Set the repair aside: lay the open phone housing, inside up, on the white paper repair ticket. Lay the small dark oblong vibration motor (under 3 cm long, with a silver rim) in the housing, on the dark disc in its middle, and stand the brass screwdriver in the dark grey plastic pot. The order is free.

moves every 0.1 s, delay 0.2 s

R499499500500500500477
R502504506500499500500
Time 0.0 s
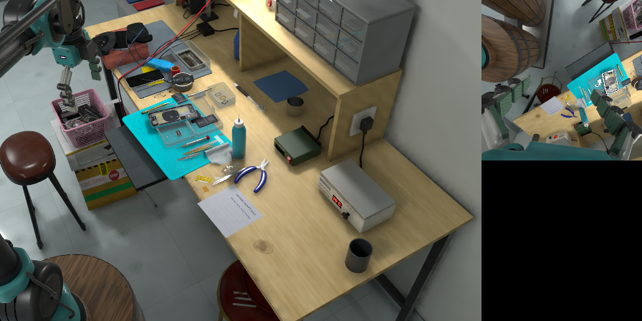C546 R405691490500600500525500597116

R508512515500496500500
R514521526500494500500
R517528534500492500500
R519532539500491500500
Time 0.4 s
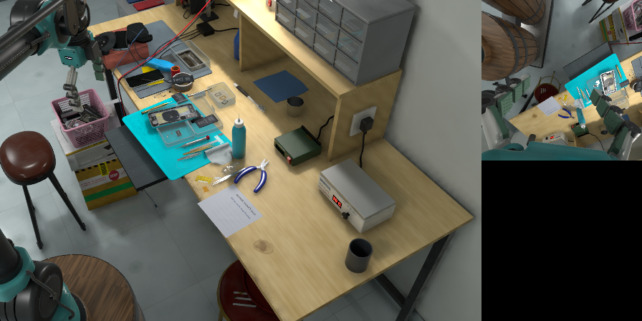C546 R407694494500600500521500598112

R520533539500491500500
R520532539501491499500
R520531539501491499500
R519532539501491500500
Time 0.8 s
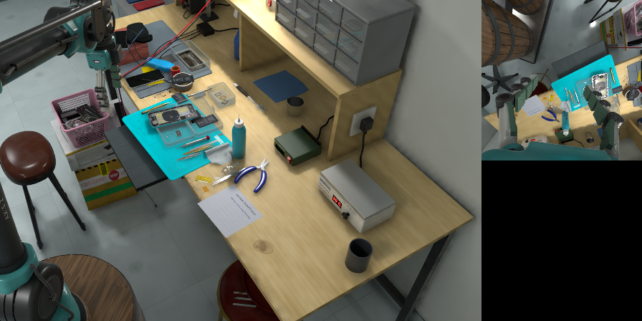C546 R415709511499600499509501600093

R519532539500491500500
R520531538500491499500
R520531538501491499500
R520532539501491500500
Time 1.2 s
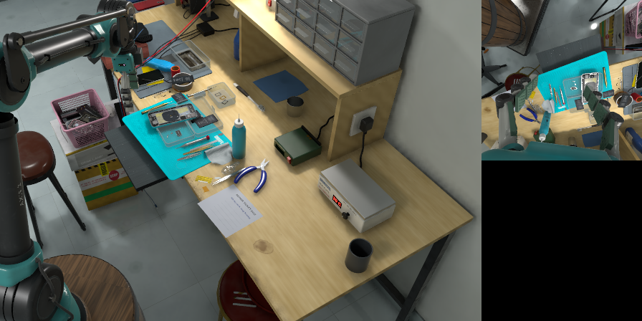C546 R424723528500600499495501600093

R519532539501491500500
R520532539501491500500
R520532538501491500500
R519532536500491499500
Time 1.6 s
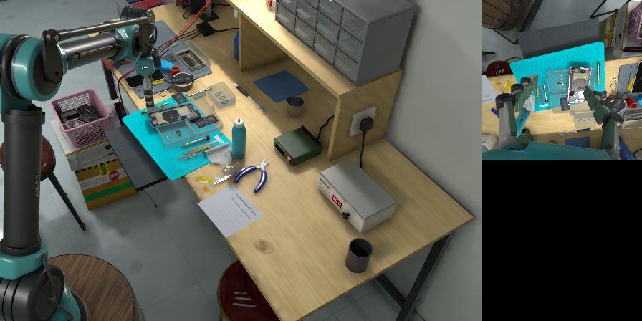C546 R432737545500600500481500598093

R516533533501492499500
R513531527501493500500
R509528519501494500500
R505521510
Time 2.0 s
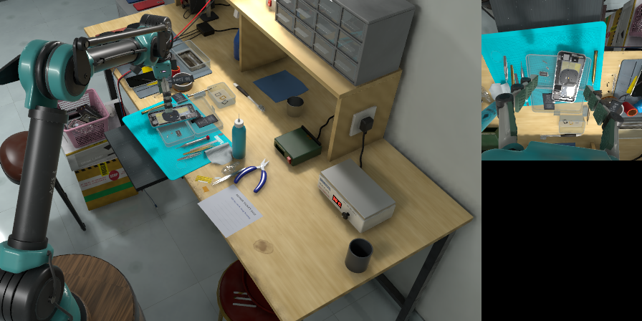C546 R440752560500600500469500595093

R502513504500498499500
R501506501
R500502500
hold
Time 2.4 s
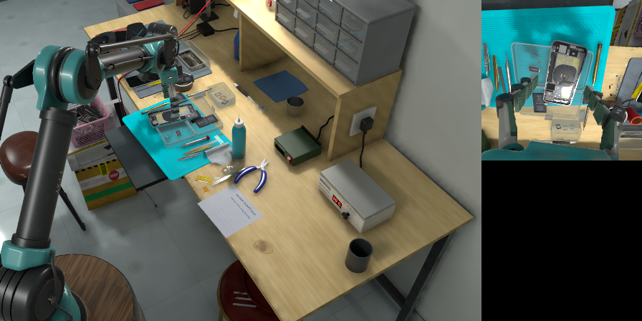C546 R442761565500600499464501593093

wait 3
R499498499
R498497499
hold
R499498499
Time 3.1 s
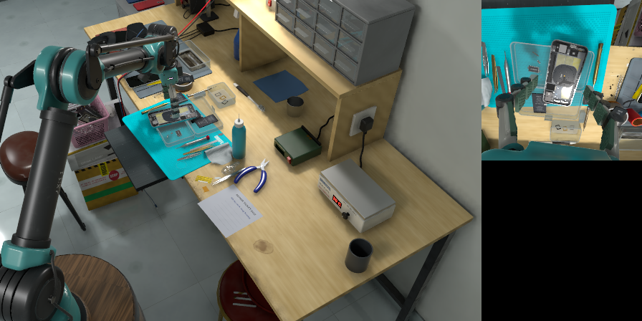C546 R442761565500600500464501593093

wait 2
R500504499
R500513500
R500517500
R500516500
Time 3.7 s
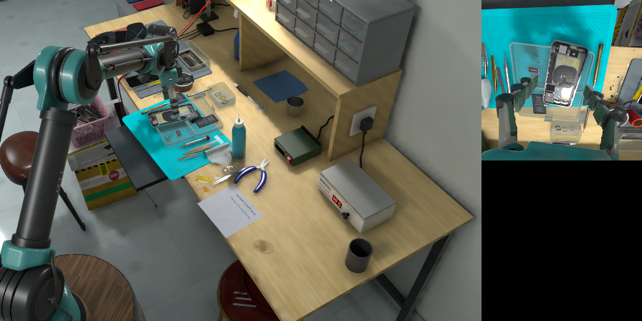C546 R442762564500600500464500593093

R500512499
R500508499
R499503499
hold
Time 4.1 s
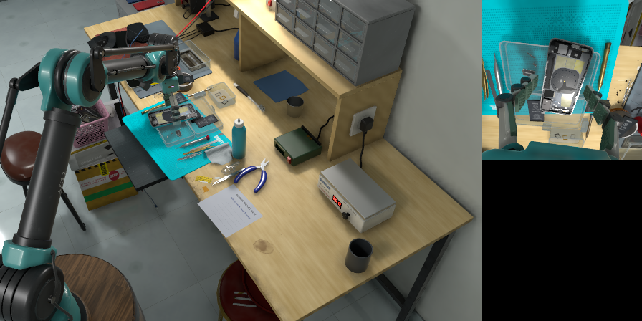C546 R442769565500600500464500593093

hold
R500499500501500500479
hold
R499498499500500500500
R499498499
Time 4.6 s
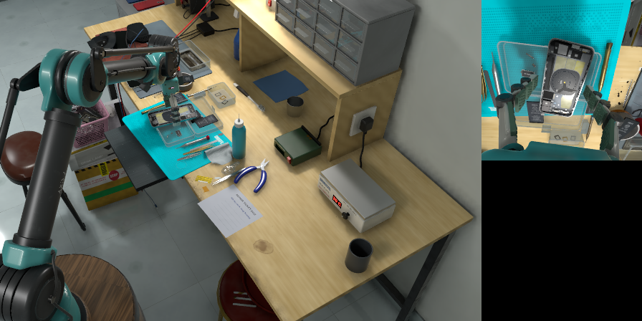C546 R442770565500600500464500593093

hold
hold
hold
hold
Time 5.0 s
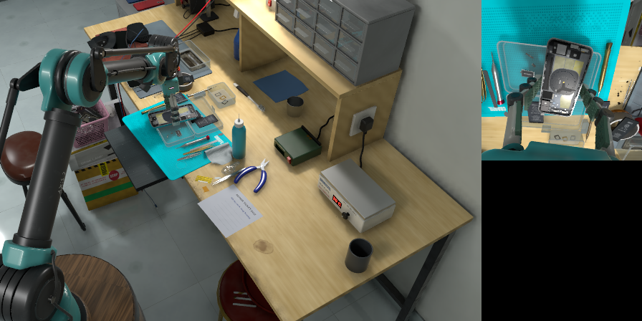C546 R442770565500600500464500593077

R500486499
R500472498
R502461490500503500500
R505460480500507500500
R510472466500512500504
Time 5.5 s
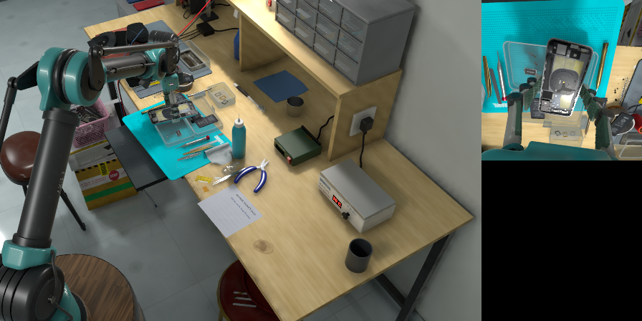C546 R442765564500600500464500593077

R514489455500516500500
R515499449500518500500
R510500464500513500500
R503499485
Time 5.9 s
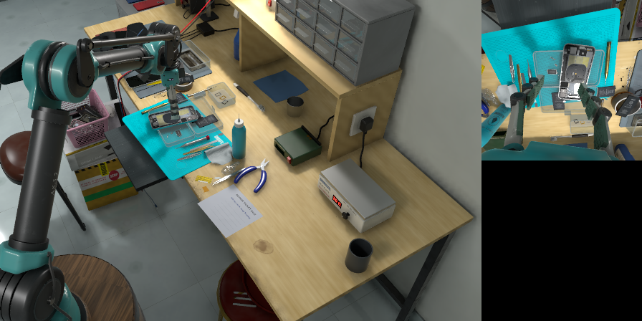C546 R447754551500600500480500598071

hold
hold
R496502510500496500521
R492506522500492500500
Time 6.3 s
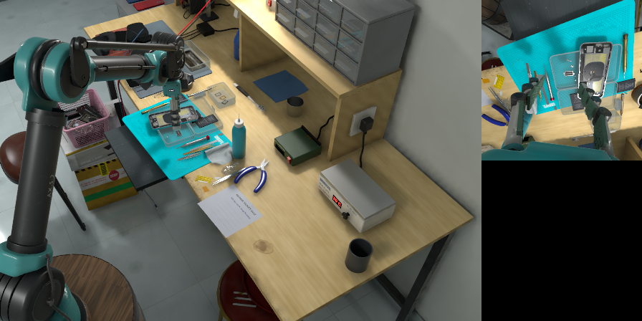C546 R449754542500600500491500600071

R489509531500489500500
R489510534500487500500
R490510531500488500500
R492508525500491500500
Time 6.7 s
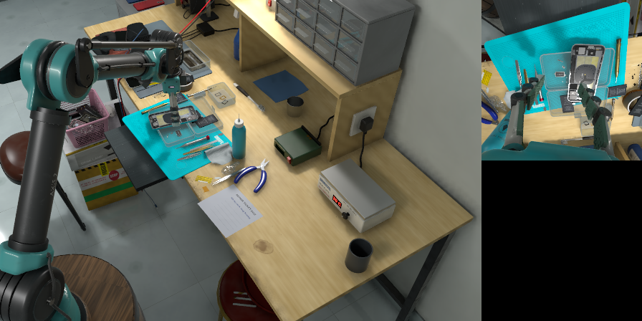C546 R447757550500600500482500598071

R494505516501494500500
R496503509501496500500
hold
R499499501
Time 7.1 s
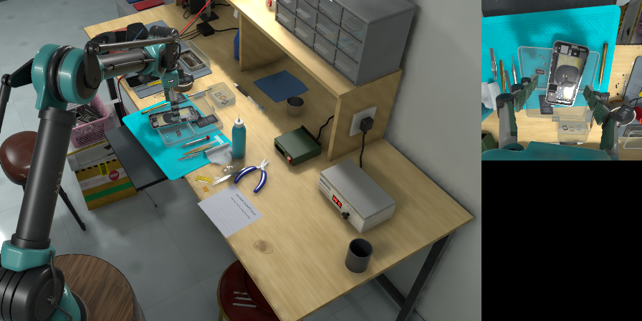C546 R443761561500600500468500595092

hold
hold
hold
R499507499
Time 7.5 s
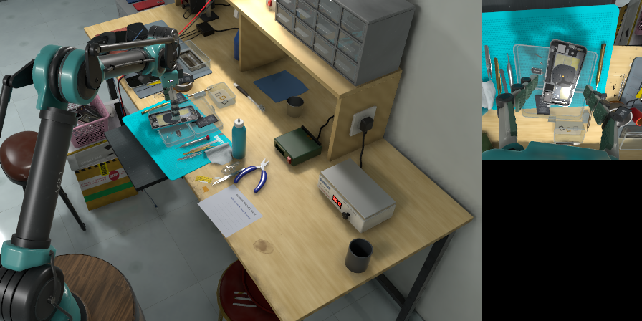C546 R443761563500600500466500594092

R499515500
R500517500
R500515500
R500510499
R499506499
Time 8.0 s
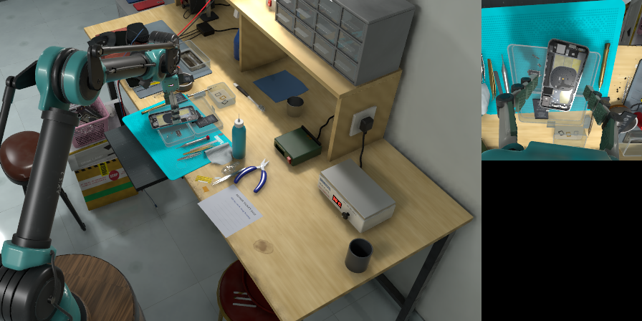C546 R443767563500600500466500594092

hold
hold
hold
R500498499500500500479
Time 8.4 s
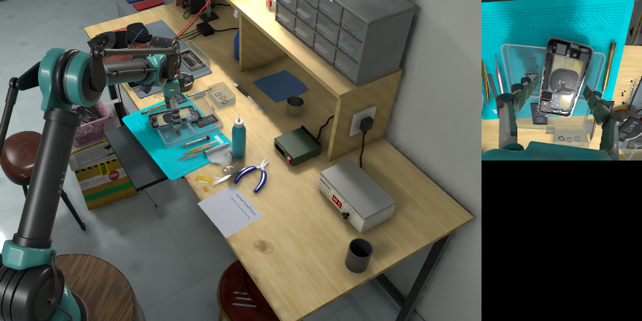C546 R443770563500600500466500594092

hold
hold
R499499500
hold
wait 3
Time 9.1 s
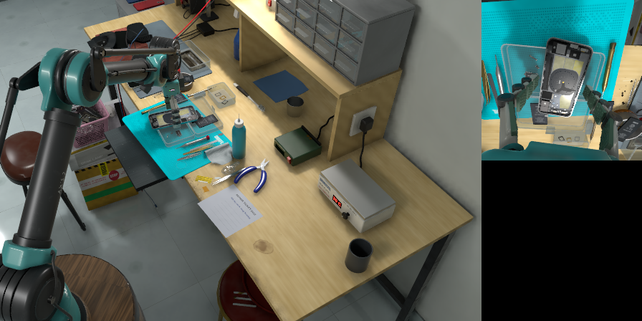C546 R443770563500600500466500594087

hold
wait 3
R500484499
R500469497
R503460487500504500500
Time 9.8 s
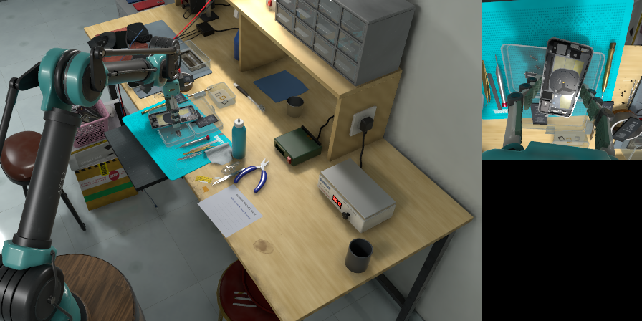C546 R443770563500600500466500594076

R507460475500509500500
R511474461500514500500
R514490451500517499500
R517500446500519499500
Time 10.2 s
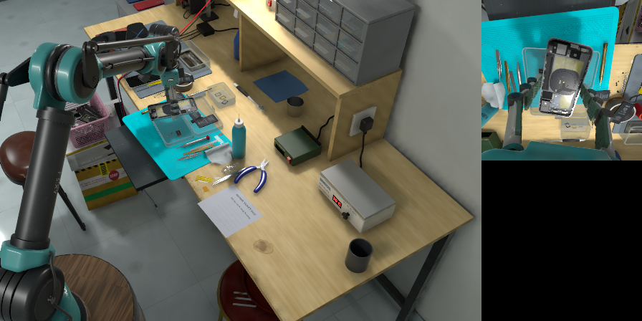C546 R445756557500600500472500596076

R517502445499520500500
R518503446499520500500
R519502447499520500500
R521502447499519500500
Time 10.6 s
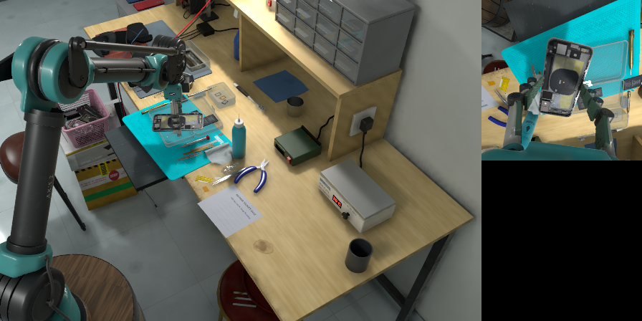C546 R452755536500600501499499600076

R524502448499519500500
R526502449499519500500
R528502450499520500500
R531503452500519500500
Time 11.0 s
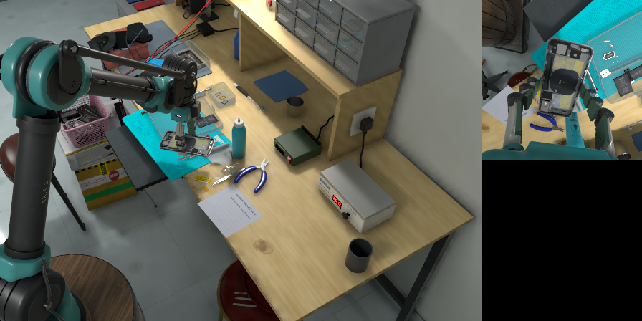C546 R461756514500600501528500596076

R533502453500519499500
R534503454499519499500
R534503456499518499500
R533506458499518500500
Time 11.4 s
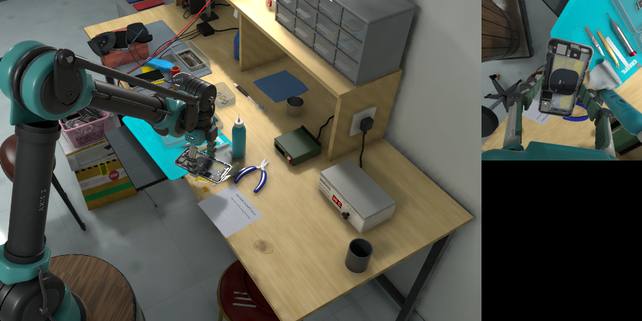C546 R474758493500600501554499584076

R531510461499517500500
R525515469499514499500
R517517478499511499500
R508514489499507499500
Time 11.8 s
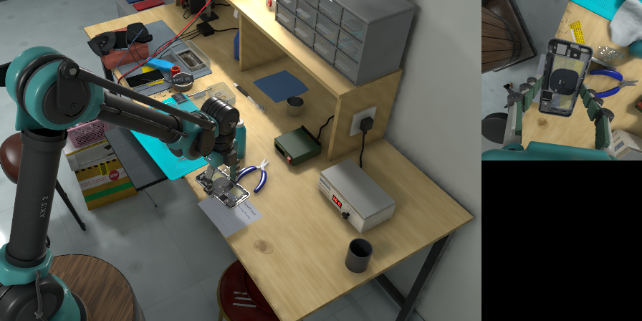C546 R488761475499600501574500567076

R503510496500503500500
R500505499
R500501499500500500500
hold
